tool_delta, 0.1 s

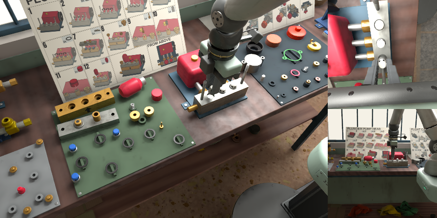R 139 537 475, 0 100 0, 45 0 -89, 16. Camera 621, 1 80 60, 100 -1 0

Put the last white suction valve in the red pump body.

R500500504500500500498
